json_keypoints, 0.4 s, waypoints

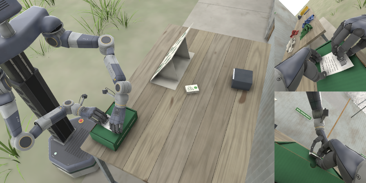R 489 -3 919, 82 8 -57, 57 -1 82, 10, tips 15 34 123, 21 58 125, 4 59 124, -12 55 121, -28 57 109. L 575 -9 914, 0 0 -100, -10 100 0, 43, tips 15 -17 124, 21 -75 125, 4 -75 125, -13 -76 121, -27 -78 109. Base. Camera 1035 -457 1922, -36 54 -76, 88 46 -9
{"right": {"points": [390.8, -13.0, 986.7, 480.7, -3.0, 906.4, 497.8, -3.3, 931.1], "thumb": [15.1, 33.5, 123.4], "index": [21.3, 58.4, 125.0], "middle": [3.7, 58.8, 124.3], "ring": [-12.5, 55.3, 121.1], "little": [-27.7, 57.2, 108.8]}, "left": {"points": [575.3, -8.5, 1033.8, 572.1, 22.3, 913.6, 578.1, -40.4, 913.9], "thumb": [15.2, -16.9, 123.8], "index": [20.8, -74.7, 125.0], "middle": [4.1, -75.1, 124.9], "ring": [-12.6, -76.1, 121.4], "little": [-27.2, -78.4, 109.1]}, "base": [0.0, 0.0, 0.000]}

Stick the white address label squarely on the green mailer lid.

{"right": {"points": [390.3, -12.9, 987.2, 476.4, -2.8, 901.4, 501.1, -3.2, 937.0], "thumb": [14.8, 23.9, 124.7], "index": [21.3, 62.0, 125.0], "middle": [3.7, 62.8, 125.5], "ring": [-12.5, 63.2, 121.1], "little": [-27.8, 65.8, 108.8]}, "left": {"points": [575.2, -8.1, 1028.4, 571.9, 22.5, 908.3, 577.9, -39.1, 908.4], "thumb": [14.2, -19.9, 124.8], "index": [20.5, -75.9, 125.2], "middle": [4.1, -75.1, 125.2], "ring": [-12.6, -76.3, 121.3], "little": [-27.3, -78.7, 108.8]}, "base": [0.0, 0.1, 0.000]}
